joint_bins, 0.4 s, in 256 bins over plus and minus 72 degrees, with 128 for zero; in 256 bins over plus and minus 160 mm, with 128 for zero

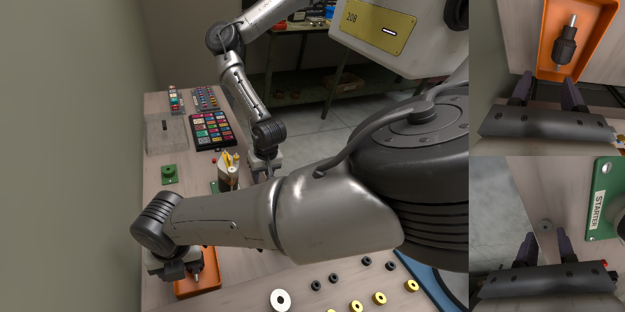R joints 61 9 -117 99 54 -67 16, 310 24 39, 0 0 -100, 100 -2 0, 35. L joints 79 31 -120 68 -86 53 -54, 589 265 101, 0 0 -100, -100 4 0, 50. Torso joints 525. Base. Camera 542 468 591, -21 -69 -69, -96 27 3

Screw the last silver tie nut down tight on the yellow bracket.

127 128 127 126 127 130 126 96 128 128 128 128 128 128 128 137 128 128 128 128
